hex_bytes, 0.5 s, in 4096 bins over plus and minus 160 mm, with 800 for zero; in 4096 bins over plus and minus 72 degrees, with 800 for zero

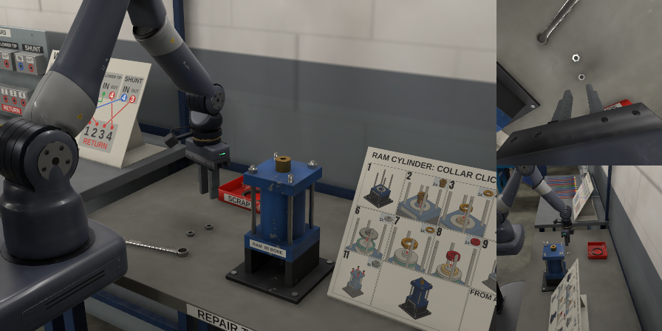R -100 563 1290, 0 100 0, -64 0 77, 29. Base. Camera 665, -1 36 93, 100 2 0

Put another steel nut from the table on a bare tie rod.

80C846AFF8028045F6BCB800800800
